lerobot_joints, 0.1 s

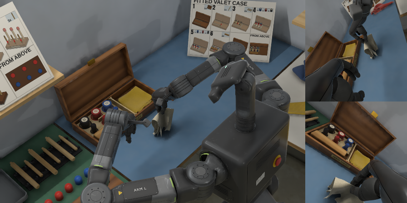R joints 94 30 -85 119 53 -95 89, 467 -58 132, 2 0 -100, 100 -5 2, 0, tips 14 37 125, 21 51 126, 6 52 126, -10 41 57, -22 41 52. L joints 100 60 -81 120 95 -63 6, 429 157 182, 0 1 -100, -57 82 1, 33, tips 15 -23 124, 24 -71 125, 7 -70 125, -10 -40 66, -21 -39 59. Torso joints 231. Base. Camera -484 926 1496, 51 -51 -69, -73 -68 -5
{"right_j1.pos": 94.4, "right_j2.pos": 29.9, "right_j3.pos": -84.9, "right_j4.pos": 118.9, "right_j5.pos": 53.1, "right_j6.pos": -94.7, "right_j7.pos": 89.0, "right_grip.pos": 0, "right_thumb_x.pos": 14.3, "right_thumb_y.pos": 37.0, "right_thumb_z.pos": 125.4, "right_index_x.pos": 20.9, "right_index_y.pos": 51.2, "right_index_z.pos": 125.9, "right_middle_x.pos": 5.5, "right_middle_y.pos": 51.7, "right_middle_z.pos": 125.9, "right_ring_x.pos": -9.6, "right_ring_y.pos": 40.6, "right_ring_z.pos": 57.0, "right_little_x.pos": -21.7, "right_little_y.pos": 41.1, "right_little_z.pos": 51.7, "left_j1.pos": 100.3, "left_j2.pos": 60.4, "left_j3.pos": -81.2, "left_j4.pos": 120.0, "left_j5.pos": 94.6, "left_j6.pos": -63.4, "left_j7.pos": 5.9, "left_grip.pos": 34, "left_thumb_x.pos": 15.2, "left_thumb_y.pos": -23.0, "left_thumb_z.pos": 124.4, "left_index_x.pos": 23.9, "left_index_y.pos": -70.6, "left_index_z.pos": 125.2, "left_middle_x.pos": 6.7, "left_middle_y.pos": -70.4, "left_middle_z.pos": 125.2, "left_ring_x.pos": -10.0, "left_ring_y.pos": -40.3, "left_ring_z.pos": 66.2, "left_little_x.pos": -21.1, "left_little_y.pos": -39.3, "left_little_z.pos": 59.3, "t1.pos": 230.9, "forward.pos": 0.0, "left.pos": 0.0, "turn_left.pos": 0.0}

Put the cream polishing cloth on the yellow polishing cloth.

{"right_j1.pos": 95.3, "right_j2.pos": 33.2, "right_j3.pos": -83.6, "right_j4.pos": 117.0, "right_j5.pos": 54.2, "right_j6.pos": -92.2, "right_j7.pos": 83.8, "right_grip.pos": 0, "right_thumb_x.pos": 18.6, "right_thumb_y.pos": 70.3, "right_thumb_z.pos": 110.4, "right_index_x.pos": 19.4, "right_index_y.pos": 34.6, "right_index_z.pos": 118.8, "right_middle_x.pos": 4.9, "right_middle_y.pos": 37.0, "right_middle_z.pos": 117.1, "right_ring_x.pos": -9.7, "right_ring_y.pos": 40.7, "right_ring_z.pos": 56.8, "right_little_x.pos": -21.4, "right_little_y.pos": 41.5, "right_little_z.pos": 50.9, "left_j1.pos": 100.3, "left_j2.pos": 60.5, "left_j3.pos": -81.2, "left_j4.pos": 120.0, "left_j5.pos": 94.6, "left_j6.pos": -63.4, "left_j7.pos": 5.9, "left_grip.pos": 34, "left_thumb_x.pos": 15.4, "left_thumb_y.pos": -23.0, "left_thumb_z.pos": 124.4, "left_index_x.pos": 23.7, "left_index_y.pos": -71.4, "left_index_z.pos": 124.9, "left_middle_x.pos": 6.4, "left_middle_y.pos": -70.8, "left_middle_z.pos": 125.1, "left_ring_x.pos": -10.0, "left_ring_y.pos": -40.1, "left_ring_z.pos": 66.3, "left_little_x.pos": -20.7, "left_little_y.pos": -39.3, "left_little_z.pos": 59.5, "t1.pos": 230.9, "forward.pos": -0.1, "left.pos": 0.0, "turn_left.pos": 0.0}
